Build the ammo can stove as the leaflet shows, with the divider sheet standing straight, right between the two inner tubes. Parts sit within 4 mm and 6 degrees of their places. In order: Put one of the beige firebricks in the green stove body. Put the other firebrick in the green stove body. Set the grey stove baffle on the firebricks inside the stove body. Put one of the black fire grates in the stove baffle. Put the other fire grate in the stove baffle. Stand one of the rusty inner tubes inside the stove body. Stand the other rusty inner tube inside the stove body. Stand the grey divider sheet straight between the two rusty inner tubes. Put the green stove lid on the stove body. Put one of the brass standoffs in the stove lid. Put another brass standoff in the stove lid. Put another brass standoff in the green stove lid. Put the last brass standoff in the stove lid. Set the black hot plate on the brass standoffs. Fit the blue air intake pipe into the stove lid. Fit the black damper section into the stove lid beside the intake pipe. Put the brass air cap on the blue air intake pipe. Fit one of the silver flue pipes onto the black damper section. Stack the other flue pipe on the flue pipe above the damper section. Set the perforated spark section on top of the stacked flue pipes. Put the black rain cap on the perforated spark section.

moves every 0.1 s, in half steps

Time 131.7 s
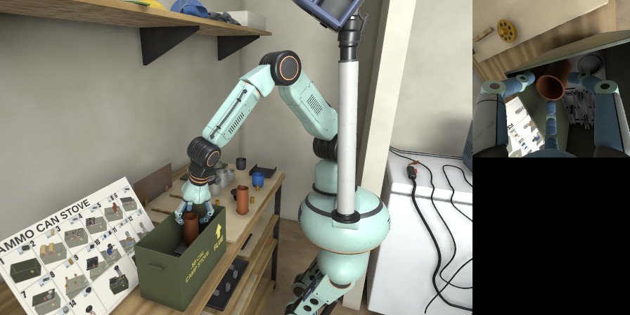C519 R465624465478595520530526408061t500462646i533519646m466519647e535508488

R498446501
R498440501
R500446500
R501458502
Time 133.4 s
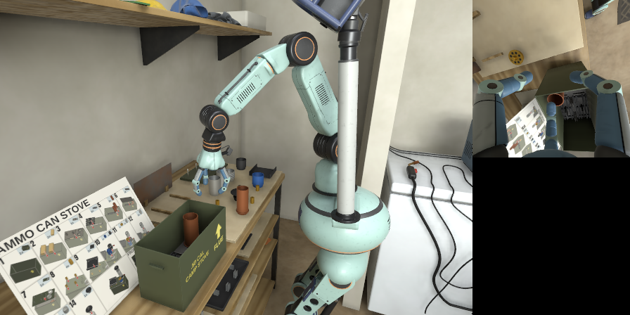C519 R479609486492599508535511407068t500458646i536521646m463521646e550495506

R557526592485498477500
R557526592485498479500
R557528593485496479500
R557528593484496480500
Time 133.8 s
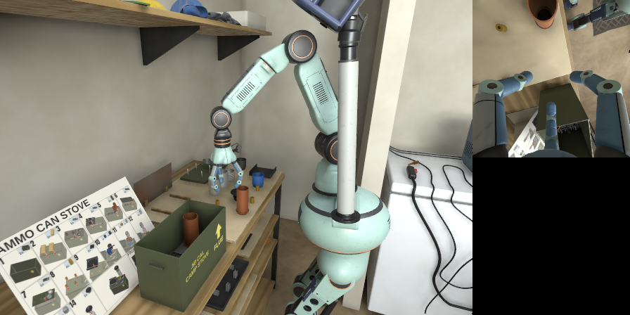C519 R492614506508600496537493407068t500458646i536521646m463521646e552493515

R555528592484496480500
R553526586486496481500
R548524575488496483500
R536518558492496488500
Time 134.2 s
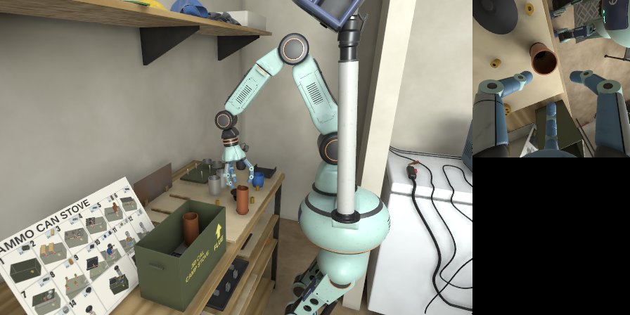C519 R505620524521596484537477410068t500458646i537521646m463521646e549495524

R525512541495498491500
R512506519
hold
hold
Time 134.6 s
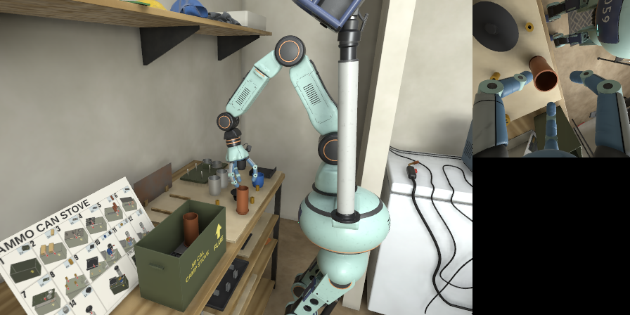C519 R508622529525595482537473411068t500458646i537521646m463521646e548496526

hold
hold
R498512499
R497526497
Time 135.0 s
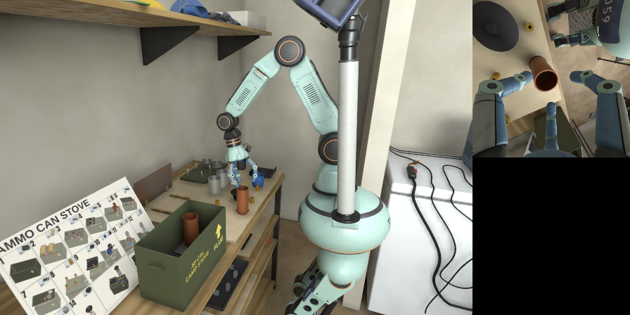C519 R508623529525595482537473411068t500458646i537521646m463521646e547497526

R499534496
R499536498
R499530498
R500522500
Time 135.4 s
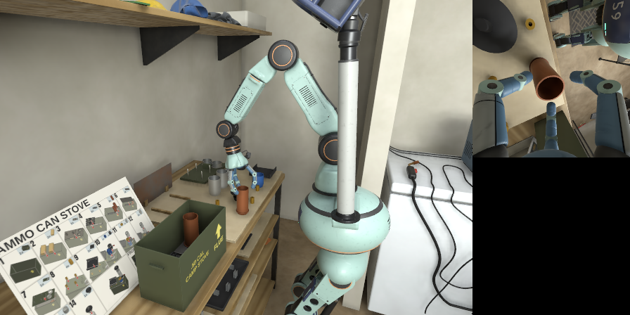C519 R508630528525595482537473411068t500458646i537521646m463521646e542500528

R500512500
hold
hold
hold
Rt500505500i496498500m504498500
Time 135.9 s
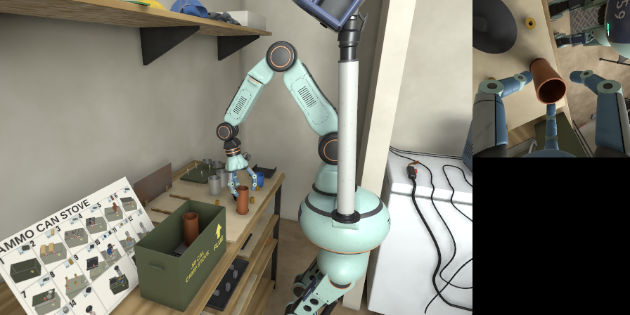C519 R508631528525595482537473411068t500458646i536521646m463521646e541500528

hold
Rm504498500
Rt500504500i496498500m504498500
Rt500504500i496498500m504498500
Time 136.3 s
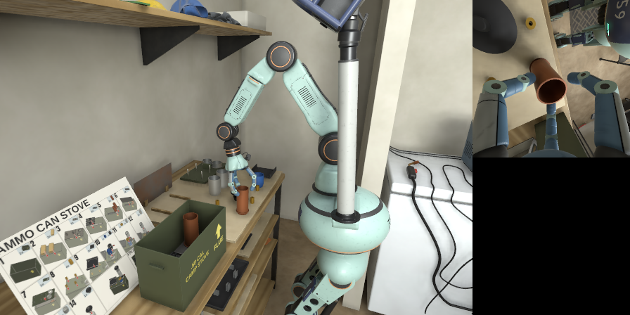C519 R508631528525595482537473411057t500464646i532519646m468519646e541500528

Rt500504500i496498500m504498500
Rt500504500i497498500m504498500
Rt500499500i497498500m504498500
Rt500499500i497498500m504498500
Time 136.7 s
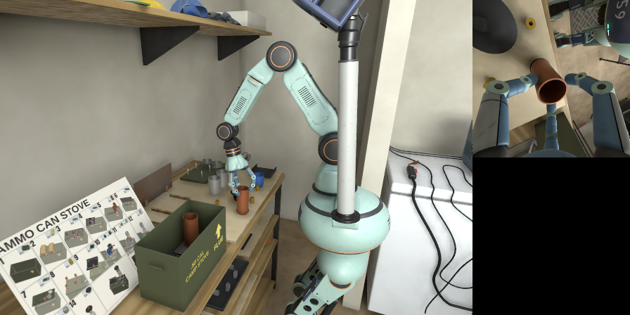C519 R508631528525595482537473411050t500466646i528516646m472516646e541500528

Ri496498500m504498500
Rt500503499i497499499m503498499
Rt500509498i490495497m510494497
Rt500514496i484491494m516491493
Rt500514496i483490493m518490492
hold
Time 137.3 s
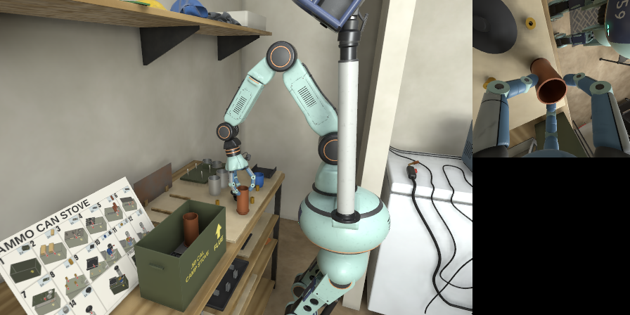C519 R508631528525595482537473411045t500468646i527515646m474515646e541500528

Ri483491493
hold
hold
R500480500
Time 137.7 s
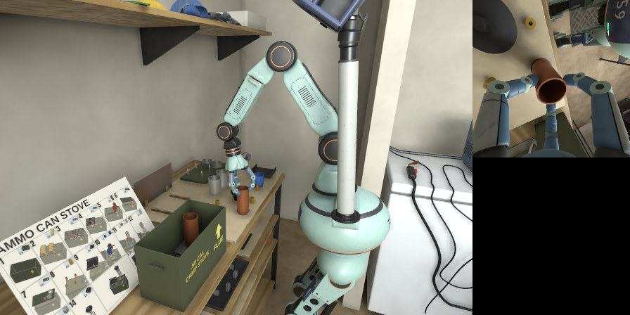C519 R508631528525595482537473411045t500468646i527515646m474515646e541500528

R499456498500498500500
R492432481499492498500
R484420461499486498500
R474420441499480498500
